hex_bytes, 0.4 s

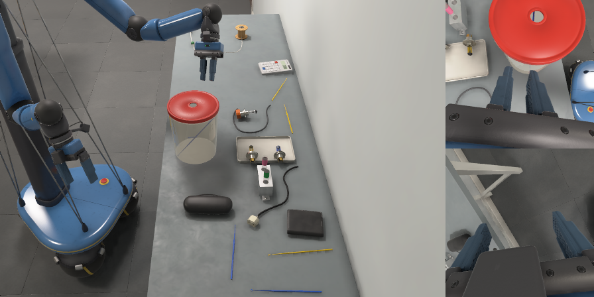R -438 958 958, 29 91 -31, -87 38 31, 94. L -58 850 1363, -7 79 -60, -96 11 27, 23. Base. Camera 1096, 0 66 75, 100 0 0

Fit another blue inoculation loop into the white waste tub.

8008008008008008000003D87E87AD9805F27EFBFA800800800
